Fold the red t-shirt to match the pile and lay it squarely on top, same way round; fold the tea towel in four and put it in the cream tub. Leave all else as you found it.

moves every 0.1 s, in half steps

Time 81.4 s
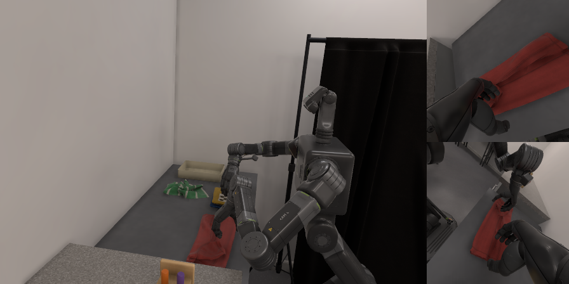C515 R532655590500600500475500403048t515515624i521579625m504579625r487579622l473581609e589618669 L526671531533594498594467495057t515489625i521418625m504417625r487416622l473415609e544643456

L486482503503520504500t500498500i500501500m500501500r500505500l500504500e481466487
R504502497 L485480505503524506500t501491499i500504500m500501500e482470489
L485478509503526506500t500499500i500501500m500501500e485478495
R504502497 L486478511503528506500t500494499i500504500m500503500
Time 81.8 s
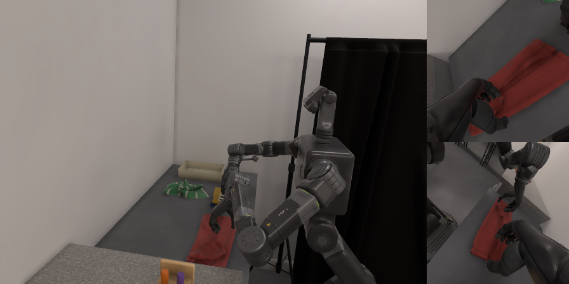C515 R533656590500600500475500403050t515514624i521579625m504580625r487580622l473582609e589618669 L522667532530595495593470478049t515484624i521421625m504419625r487420622l473417609e541637454

R504502497 L484480513503528506500t500503500i500499500m500501500
R504502497 L484482513503528507500
R504502497 L485484515505528505500
R504504497 L487484515505526505500
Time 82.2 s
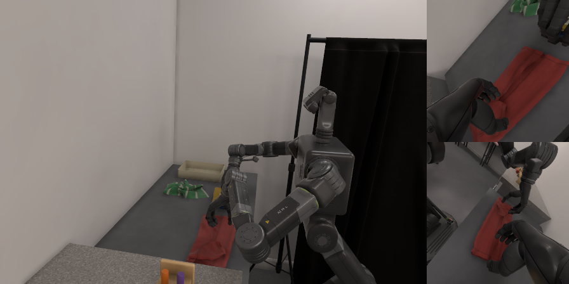C515 R533657590500600500475500403050t515514624i521580625m504580625r487580622l473582609e590618669 L519664536524597491587474459051t515486624i521420625m504420625r487420622l473417609e539635454

R504504497 L487486517503526506500
R502504498 L487486519503528507500
R502504498 L488488521503528506500
R504504497 L490490520503528506500
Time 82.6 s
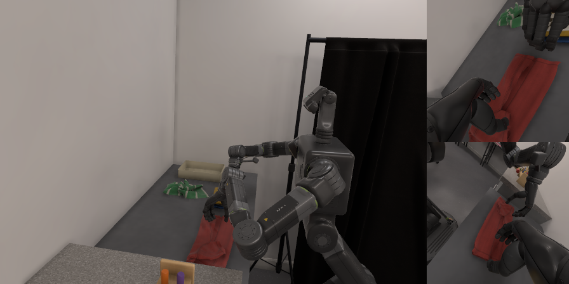C515 R533658590500600500475500403050t515514624i521580625m504580625r487580622l473582609e590619668 L516662539519598489580478444051t515486624i521420625m504420625r487420622l473417609e537633455

R503504495 L490492520505528505500
R503504495 L490492520505526507500
R503504495 L490492520503526507500
R504504497 L490494522503528506500
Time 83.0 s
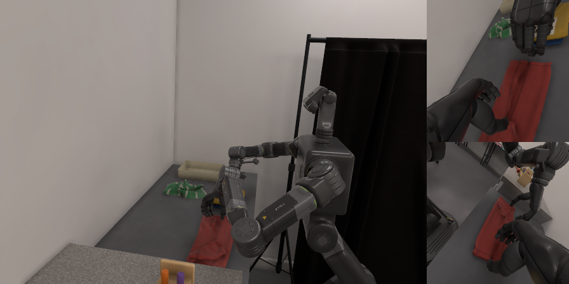C515 R534659589500600500475500403050t515514624i521580625m504580625r487580622l473582609e590619668 L513661544512599488568483429051t515486624i521420625m504420625r487420622l473417609e535631457

R504506497 L490496522505528505500
R502506498 L488498523505526505500
R501506496 L488500525505524503500
R503504495 L489500529504524501500
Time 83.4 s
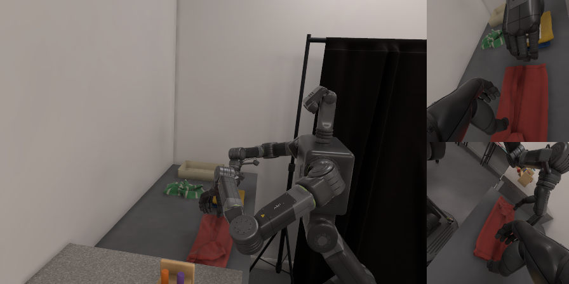C515 R534661589500600500475500403050t515514624i521580625m504580625r487580622l473582609e590620668 L510661550507599489551487415051t515486624i521420625m504420625r487420622l473417609e534631459

R503506495 L490502534504524501500
R504506497 L491504538504524501500
R504506497 L492504542506526501500
R503506495 L492504544506526501500
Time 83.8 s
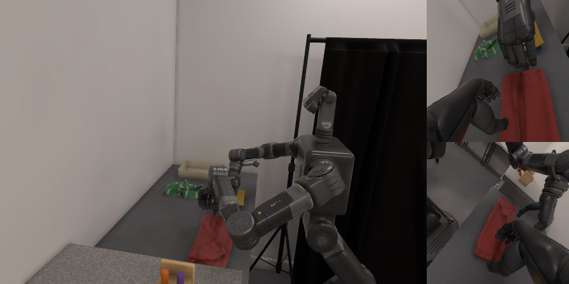C515 R534663588500600500475500403050t515514624i521580625m504580625r487580622l473582609e590621668 L507662558505600492535490407051t515486624i521420625m504420625r487420622l473417609e532631465

R505508495 L492508546507524503500
R503508495 L493510548505524503500
R503508495 L493510548504524501500
R503508495 L493510548504524501500
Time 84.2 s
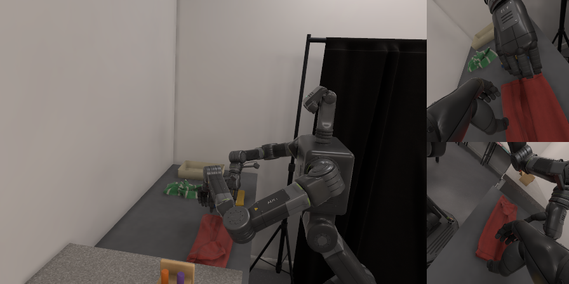C515 R535665588500600500475500403050t515514624i521580625m504580625r487580622l473582609e591622668 L505664569503600494518494402051t515486624i521420625m504420625r487420622l473417609e530631474

R503510493 L494512546506524501500
R503510493 L496512545506524501500
R503512493 L498514541507524503500
R503514493 L499514539507524503500
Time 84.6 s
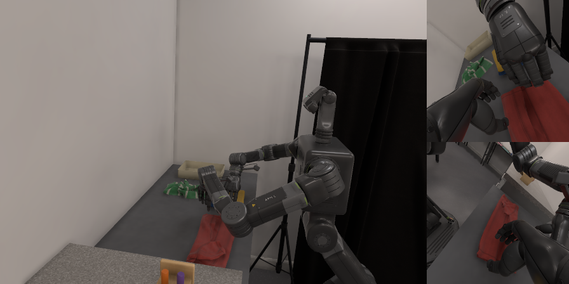C515 R535668587500600500475500403050t515514624i521580625m504580625r487580622l473582609e591623667 L504667578501600498500498400051t515486624i521420625m504420625r487420622l473417609e529632484

R501514494 L502516532504524501500
R501516494 L504516530504524501500
R500522492 L503522528
R500528490 L505528526502506502500
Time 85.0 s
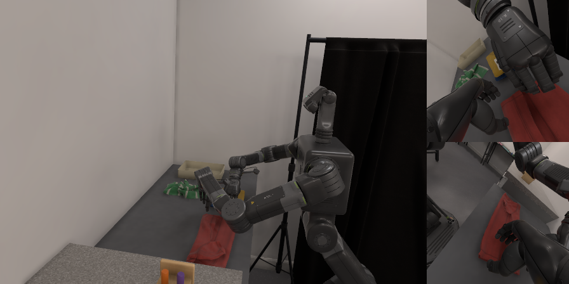C515 R535672586500600500475500403050t515514624i521580625m504580625r487580622l473582609e590625666 L504672585500600500487500401051t515486624i521420625m504420625r487420622l473417609e530632491

R500534488 L506534521
R500538488 L505540517
R500542492 L502542512e509510515
R501542496 L503542506
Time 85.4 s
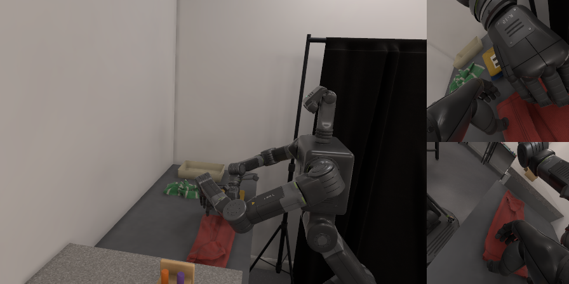C515 R535681584500600500475500403050t515514624i521580625m504580625r487580622l473582609e590629664 L504681589500600500487500401051t515486624i521420625m504420625r487420622l473417609e532635495

R501536496 L502534500
R502530498 L502532498
R502522498 L500522498
R502516498 L502516498
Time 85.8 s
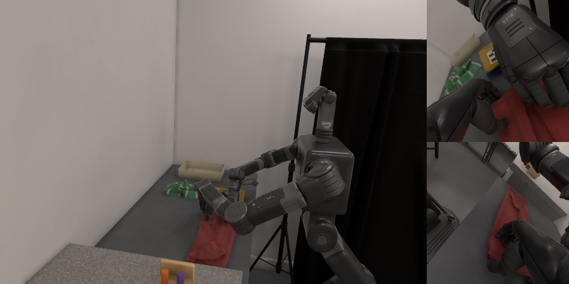C515 R534687584500600500475500403050t515514624i521579625m504579625r487580622l473582609e591631663 L504687589500600500487500401051t515486624i521420625m504420625r487420622l473417609e533637496

R502508498 L502508498
hold
Rm500501501
hold
Ri500502500m500502501 Lt500500501
R502506502t500505500i500495500m500496501r500495500l500496500 Lt500495500i500505500m500505500r500505500l500504500
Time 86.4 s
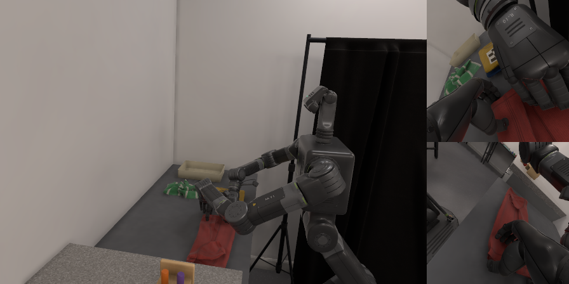C515 R534687583499600499475499403050t515514624i521579625m504579625r487580622l473582609e591631663 L505687589499600500487500401051t515486624i521420625m504420625r487420622l473417609e533637497

R503506504 L500504500
R503506506t500505500m500495500r500495500l500496500 L500504502t500495500i500505500m500505500r500505500l500504500
R504506509t500504500i500495500m500495500r500495500l500496500 L503504506i500504500m500505500r500505500l500504500
R504506509t500504500m500495500r500495500l500496500 L503504506t500495500i500504500r500505500l500504500
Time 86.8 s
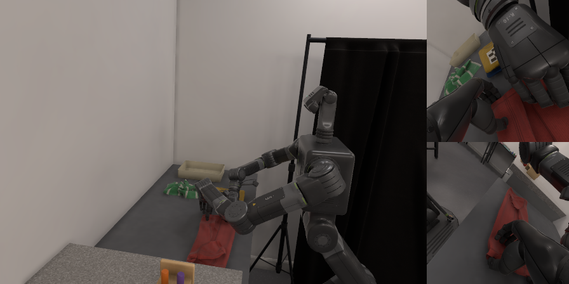C515 R535687584499600499475499403040t516519624i521575625m504574625r487574622l473577609e592631663 L505687590499600500487500401043t514484624i521426625m504426625r487426622l473422609e533637497

R502506510t499504500i500495500r500495500l500496500 L503504506i500504500m500505500r500505500l500504500
R502506510t499504500i500496500m500496500r500495500l500496500 L501504506t501495500i500504500m500504500r500506500l500504500
R504506509t500504500i500496500m500496500r500495500l500495500 L501504506t501495500i500504500m500504500r500506500l500504500
R503506507t500505500i500496500m500496500r500495500l500495500 L503504504t501495500i500504500m500504500r500506500l500505500
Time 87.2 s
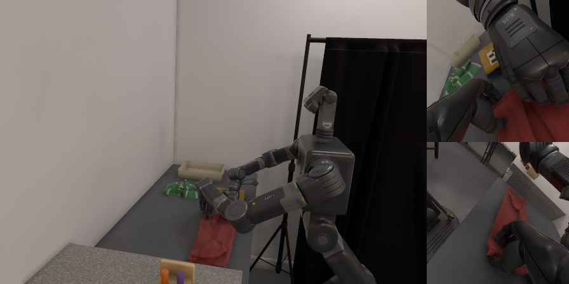C515 R535687586499600499475499403031t515524625i521571625m504570625r487567622l472571609e593631664 L505687591499600500487500401036t514482624i521431625m504431625r487433622l472428609e533637499

R503506507t500505500i500496500m500496501r500495500l500495500 L503504504t501495500i500504500m500504500r500506500l500505500
R503506507t500505500i500496500m500496501r500495500l500495500 L503504506t501494500i500504500m500505500r500506500l500505500
R504506509t500505500i500496500m500496500r500495500l500495500 L503504506i500504500m500505500r500506500l500505500
R504506509t500505500i500496500m500495500r500494500l500494500 L503506506t501494500i500504500m500505500r500506500l500505500
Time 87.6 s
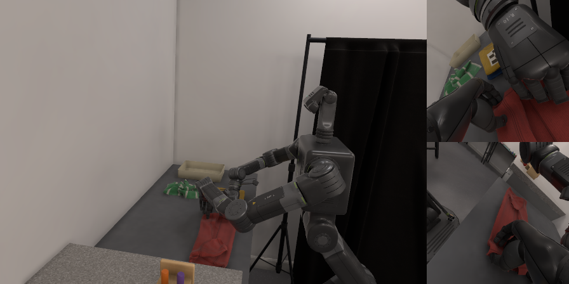C515 R535687587499600499475499403021t515530625i521566625m504565625r487561622l472565609e593630665 L505687592499600500487500401027t514479624i521436625m504437625r487441622l472434609e534637500

R504506509t500505500i500496500m500495500r500494500l500494500 L503506504t501494500i500504500m500505500r500506500l500506500
R503506507t500505499i500496500r500494500l500494500 L503506504t501494500i500505500m500505500r500506500l500506500
R503506507t500505499i500496500m500496500r500494500l500494500 L501506504t501493500i500505500m500505500r500506500l500506500
R503506507t500505499i500496500m500496500r500494500l500494500 L501506504t501493500i500505500m500505500r500506500l500506500
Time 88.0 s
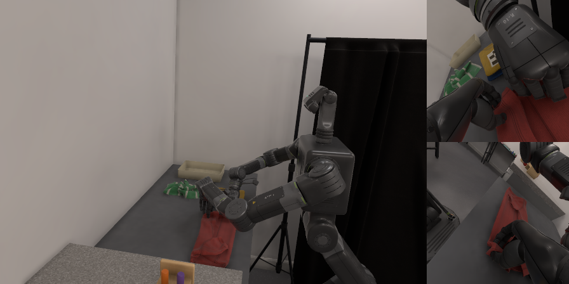C515 R535687588499600499475499403011t515535624i521562625m504561625r487554622l472557610e594630665 L505687594499600500487500401017t515475625i521441625m504443625r487448622l472441609e534636501

R504506509t500504500i500496500m500496500r500494499l500494500 L503506504t500492500i500505500m500505500r500505499l500506500
Rt500504500i500496500m500496500r500494499l501494500 L503506504t500492500i500505500m500505500l501506500
Rt500505500i500495500m500496500l501495500 Lt500492500i500506500m500506500l501506500
Rt501507500i500495500m500495500 Lt501497499i500506499m500506499
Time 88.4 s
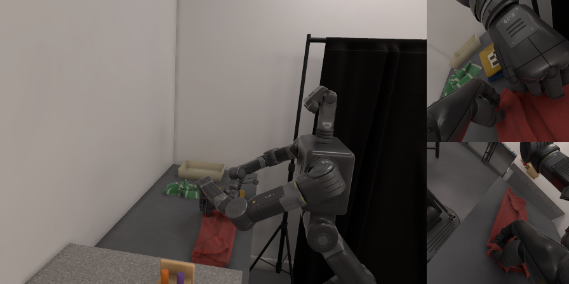C515 R535687589499600499475499403007t514535625i521559626m504557625r487548622l472550610e595629666 L505686595499600500487500401008t514470626i521446626m504448626r487453621l472449610e534636502

Rt501503499i500499500m500495500 Lt501498499i500507498m500506499
Rm500494500 Lt501486497i500506498m500504498
R503508504t501513496i500494498m500497498r501502500l500503500 Lt503471491i499511495m501506496
Rt503528490i499487495m501495496 Lt505460483i498518492m501509494
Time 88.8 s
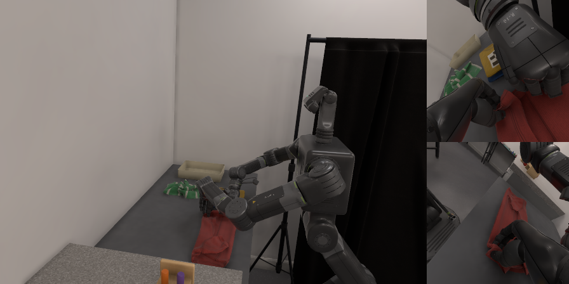C515 R535687589499600499475499403006t514535625i521557626m504554626r487548622l473549610e595629666 L505686595499600500487500401003t514468625i521449626m504450626r487453621l473451610e534636502

Rt505539482i499481492m501492495 Lt506459480i498520490m501511493
Rt506540479i499479491m501490495
Li498521490m503512494
Lt506460481
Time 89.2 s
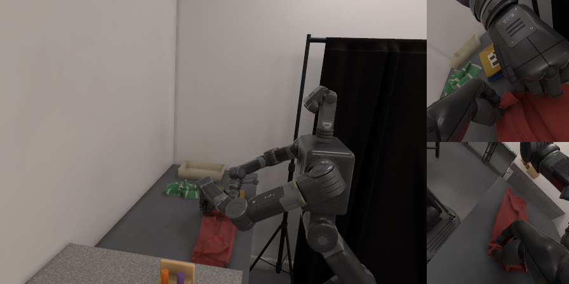C515 R535687589499600500475499403002t512539625i516556625m504556625r487551622l473552610e595629666 L505687595499600500487500401001t514466625i521449626m501449626r487453621l473451610e534636502

Lm504513494
Lt506460480
Li498522489
R502498498 L499498496t506460480
R501488496 L499488492
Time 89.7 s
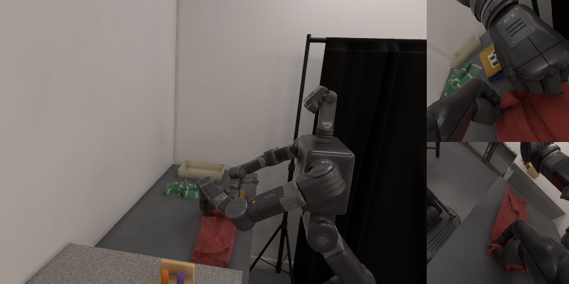C515 R536686589499600500475500403002t512539625i516556625m504556625r487551622l473552610e595629666 L505686595499600500487500401001t514465625i521449626m501449627r487453621l473451610e534636502

R500474492500500498500 L498474488
R499460486 L497460486m504514493
R499454484 L497454484
R501454482 L497454482
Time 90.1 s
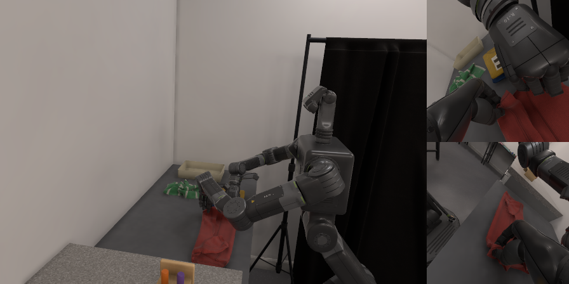C515 R535679587500600500475500403002t512539625i516556625m504556625r487552623l473552610e593627666 L504679592500600500487500401001t514465625i521449626m503449627r487453621l473451610e532634499

R498458480502500500500 L496458480
R498460478 L498460480502500500500
R498460476502500500500 L498460478
R498460476504500499500 L497460474502500500500
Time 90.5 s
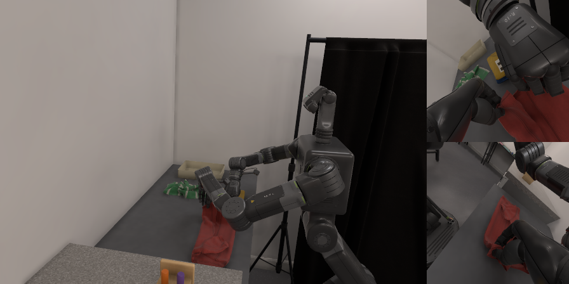C515 R535671583500600501475501403002t512539625i516556625m504556625r487552623l473552610e589626665 L504671588500600501487501401001t514465625i521449626m503449627r487453621l473451610e530632495

R497460472504500499500 L497460472504500497500e489484472
R496460470504500499500 L496460470504500497500
R496460468 L496460468504500499500
R496464468504500499500 L496462468
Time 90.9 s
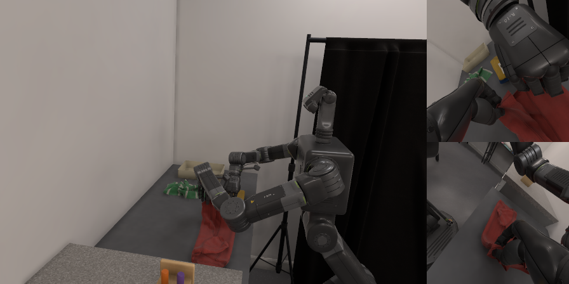C515 R534663577501600503475503403002t512539625i516556625m504556625r487552623l473552610e582625662 L503663582500600504487504401001t514465625i521449626m503449627r487453621l473451610e528629488

R496466466 L494464467502500500500
R496466466504500499500 L496468466504500499500
R495468464e459486479 L495470464
R495470462504500499500 L495470462504500499500
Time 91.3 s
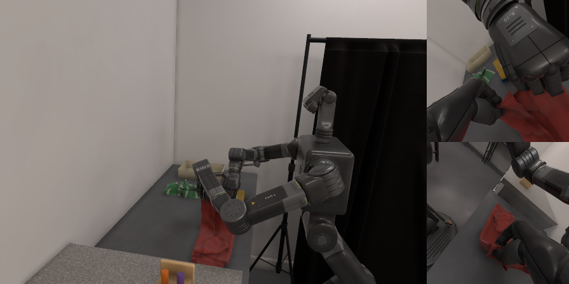C515 R533656570501600505475506403002t512539625i516556625m504556625r487552623l473552610e574624657 L502656576500600506487506401001t514465625i521449626m503449627r487453621l473451610e528628482

R495472464 L495472464
R495474464504500497500 L495476462502500500500
R495476462 L495476462502500500500
R495478460504500499500 L495476462504500499500
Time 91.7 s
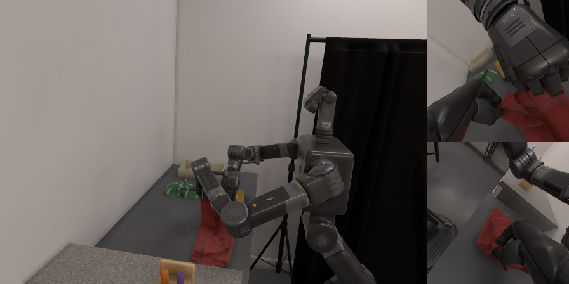C515 R531652564503600508476508403002t512539625i516556625m504556625r487552623l473552610e566622651 L501652569501600508487508401001t514465625i521449626m503449627r487453621l473451610e528627475

R495478460 L495478460
R495478460504500499500 L494480458504500499500
R495478460 L494480458504500499500
R494480458502500500500 L494480458
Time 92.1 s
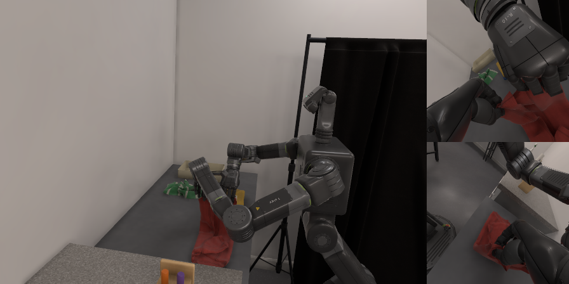C515 R530647555503599510476511404002t513539625i516556625m504556625r487552623l473552610e558620644 L499647560501599511487511401001t514465625i521449626m503449627r487453621l473451610e529626468

R494482456504502499500 L494480458502502500500
R496484456 L494484456504500499500
R494486458502500502500 L494488458
R495488464502500500500 L496488466502500500500
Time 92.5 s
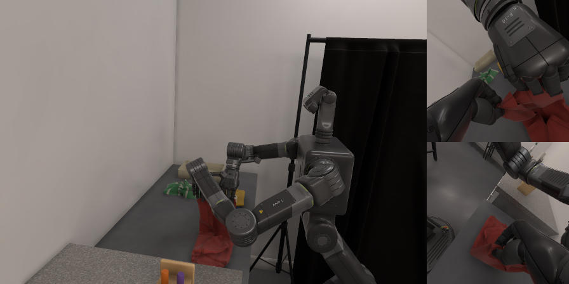C515 R528644546503599512475513404002t513539625i516556625m504556625r487552623l473552610e552618635 L498644551501599513487513402001t514465625i521449626m503449627r487453621l473451610e531626461

R497492474502500500500 L498490476
R501494482 L497494482
R500496492 L500496490
hold
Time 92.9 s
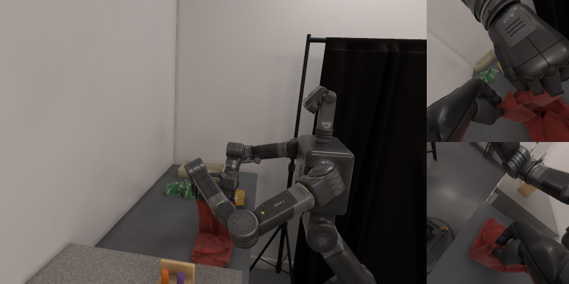C515 R528644542504599513475514404002t513539625i516556625m504556625r487552623l473552610e549617631 L497644548501599514487514402001t514465625i521449626m503449627r487453621l473451610e532625459

R502498502
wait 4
L503498504
R504498501 L503498506
hold
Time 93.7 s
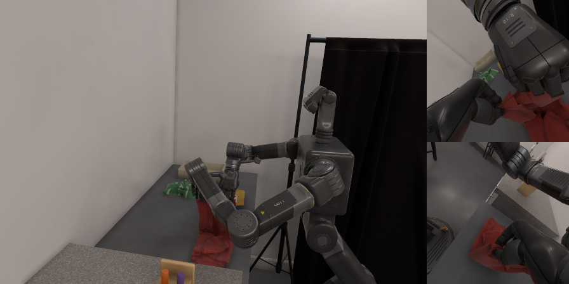C515 R528644542503599513475513404002t513539625i516556625m504556625r487552623l473552610e549617631 L497644548502599514487514402001t514465625i521449626m503449627r487453621l473451610e531625459

R502498502
hold
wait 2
R500498492502500500500 L500500492502500500500
R499500482 L497502482
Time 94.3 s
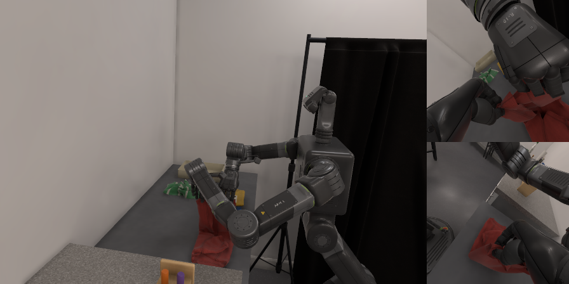C515 R528644542504599514475514404002t513539625i516556625m504556625r487552623l473552610e549617630 L497644547502599514487514402001t514465625i521449626m503449627r487453621l473451610e532626459

R496504470502500500500 L494504471502500500500
R493508463504500499500 L495506462504500499500
R493510461 L494508458
R493510461504500499500 L494512458504500499500
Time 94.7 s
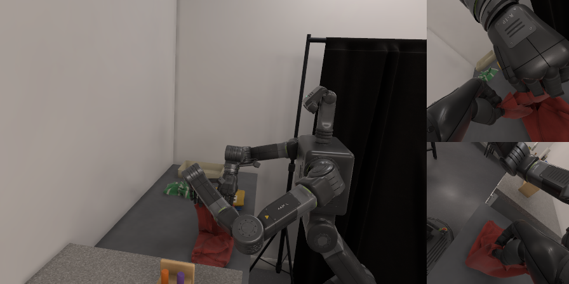C515 R526646534504599516476516404002t513539625i516556625m504556625r487552623l473552610e546616623 L496646539502599516487517402001t514465625i521449626m503449627r487453621l473451610e535627453

R493512463 L493512463
R495512464502500500500 L493514465504500499500e515500473
R496514466504500499500 L496514466
R496516466 L496514466502500500500
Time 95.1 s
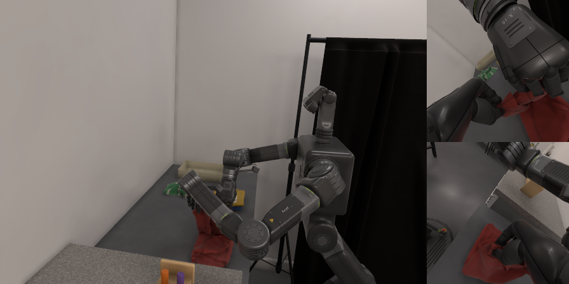C515 R525649526505598519476520405002t513539625i516556625m504556625r487552623l473552610e543617615 L494649532503598519487519403001t514465625i521449626m503449627r487453621l473451610e538627448

R496516466504500501500 L496516466504500499500
R496516468 L496518468
R496518470502500500500 L496518470502500500500
R497522472502500500500 L497522472502500500500
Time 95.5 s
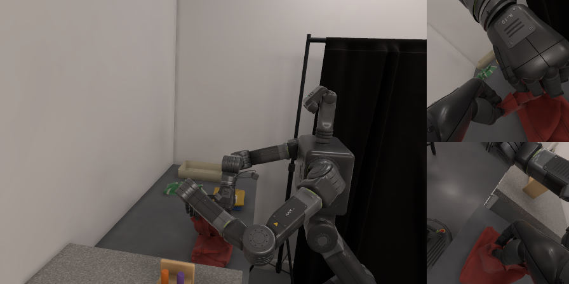C515 R523653519505598521476522405002t513539625i516556625m504556625r487552623l473552610e542617608 L493653525503598521487522403000t514464625i521450626m503449627r487453621l473451610e542629444

R497524472502500500500 L497524472
R497526472502500500500e495494472 L497526472502500500500
R497528472502500500500e491478475 L497526472502500502500
R497528474502502500500e489472476 L497528474504500499500
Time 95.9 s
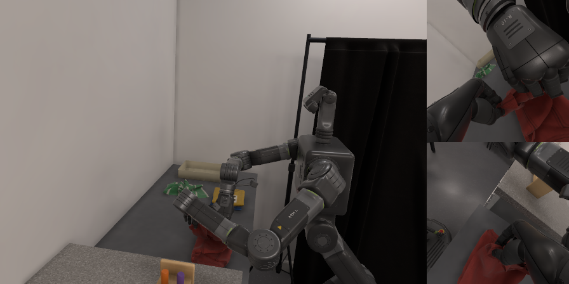C515 R522658514506597523476523406002t513539625i516556625m504556625r487552623l473552610e541616602 L492658519503597523487523404000t514464625i521449626m503449627r487453621l473451610e545630441

R499528474502500500500e491478473 L497530474
R498530476502500500500e497494472 L498532476502500500500
R498530478502500500500 L498530478
R498532480 L498530478502500500500
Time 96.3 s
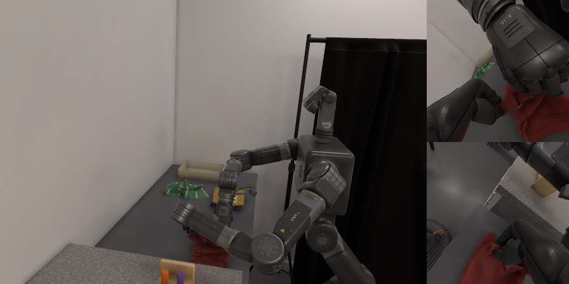C515 R522666508507597525476525406002t513539625i516556625m504556625r487552623l473552610e541614596 L491666514503597525487525404000t514464625i521449626m503449627r487453621l473451610e548632439

R498532478 L498532478
R498532480 L498532480
R498532480 L499532482
R499532482 L499532482
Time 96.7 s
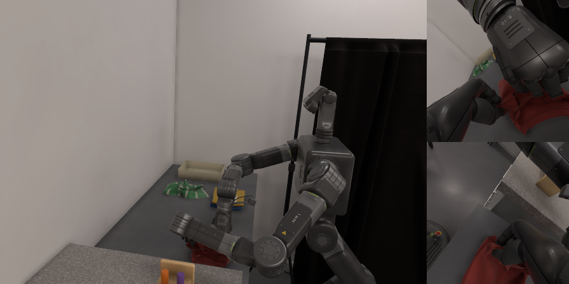C515 R521673503507597525476525406002t513539625i516556625m504556625r487552623l473552610e542618591 L490673509504597526488526404000t514464625i521449626m503449627r487453621l473451610e550634439

R499528484 L499530484
R500526490 L500526488
R500518492 L499518492
R501512496 L501512496
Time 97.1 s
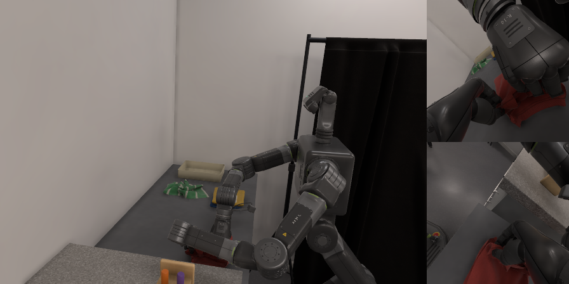C515 R520678501507597524476525406002t513539625i516556625m504556625r487552623l473552610e543621587 L490679506504597526488526404000t514464625i521449626m503449627r487453621l473451610e551636439

R502504498 L502504498
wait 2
R502498502
hold
Rt506534483i503482492m500492496r500501499l499502500 Lt505465483i498518492m502511493r500497501l499498500
